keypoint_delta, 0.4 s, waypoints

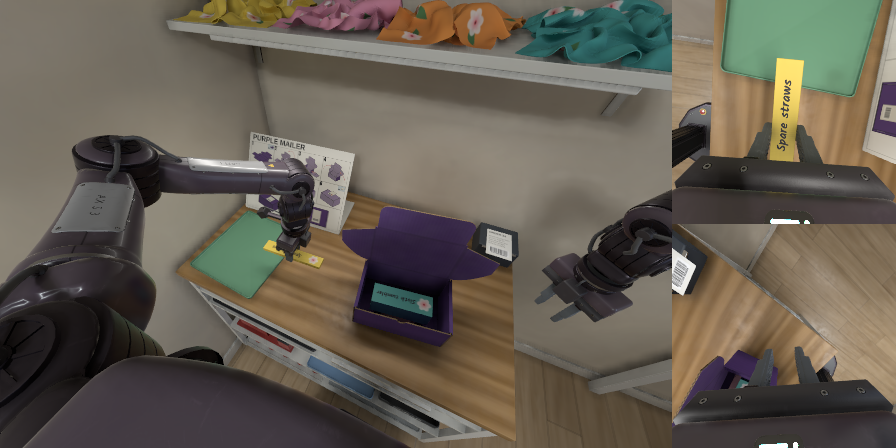R 456 514 225, -1 100 0, 31 0 -95, 30. L -130 615 443, -16 98 7, 37 0 93, 34. Base. Camera 733, 0 74 67, 100 0 0

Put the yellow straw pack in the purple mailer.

R501500500 L612476420494500495503499502 B500500500
